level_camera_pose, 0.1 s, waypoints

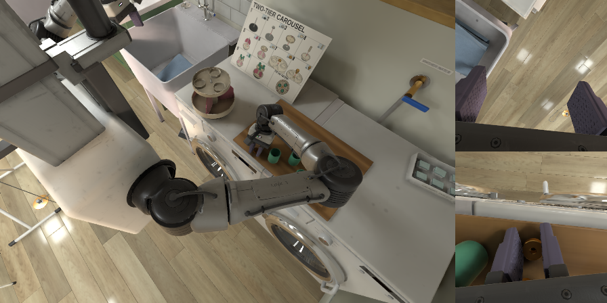R 101 743 399, -22 91 -36, -86 0 51, 22. L -369 451 750, 20 98 -7, -35 0 -94, 94. Base. Camera 770, -2 88 47, 100 2 0
R525686350478591464414500551022 L408613438520598493465500406094 B500500500

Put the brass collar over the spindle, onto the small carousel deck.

R525684350478591464414500551017
